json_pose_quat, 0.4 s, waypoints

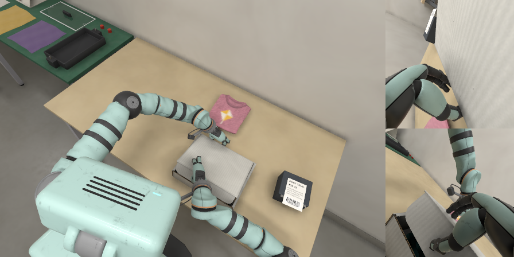R 414 35 929, 30 33 -89, 79 44 43, 56, tips 14 4 104, 18 72 106, 3 73 105. L 624 39 856, 29 4 -96, -15 99 0, 40, tips 12 -13 104, 18 -65 105, 3 -65 105. Base. Camera 104 -119 1745, 48 27 -84, 56 -82 5
{"right": {"position": [0.414, 0.035, 0.929], "rotation": [0.051, 0.479, 0.847, 0.225], "gripper": 0.056, "thumb": [0.014, 0.004, 0.104], "index": [0.018, 0.072, 0.106], "middle": [0.003, 0.073, 0.105]}, "left": {"position": [0.624, 0.039, 0.856], "rotation": [0.147, -0.072, 0.986, 0.012], "gripper": 0.040, "thumb": [0.012, -0.013, 0.104], "index": [0.018, -0.065, 0.105], "middle": [0.003, -0.065, 0.105]}, "base": [0.000, 0.000, 0.000]}

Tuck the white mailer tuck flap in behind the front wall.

{"right": {"position": [0.420, 0.035, 0.923], "rotation": [0.052, 0.478, 0.847, 0.226], "gripper": 0.052, "thumb": [0.012, 0.007, 0.105]}, "left": {"thumb": [0.014, -0.013, 0.105]}}
